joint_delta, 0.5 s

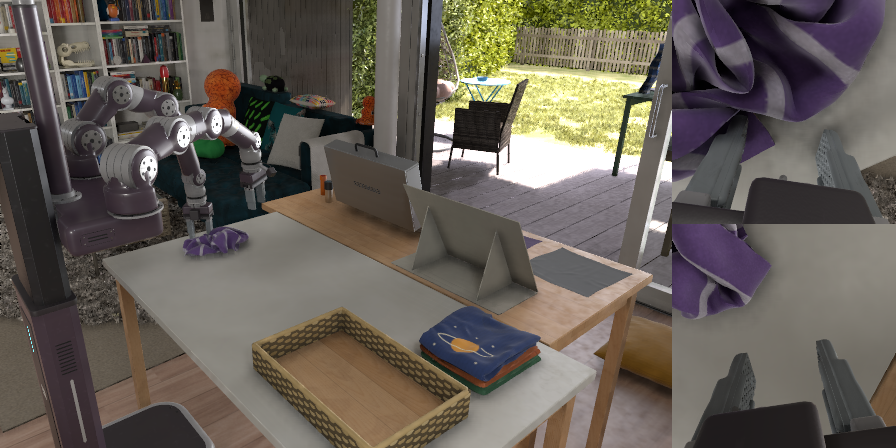R joints -30 75 3 43 -1 54 -85, 570 105 947, 9 4 -100, 90 43 10, 50. L joints 10 44 55 68 5 13 -148, 416 248 813, 1 -2 -100, -73 68 -2, 56. Torso joints 814. Base. Camera -346 -1474 1602, 58 72 -38, 78 -63 0

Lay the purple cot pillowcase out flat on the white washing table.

R501503498497501503499500 L494506503484547502461472 B500500500
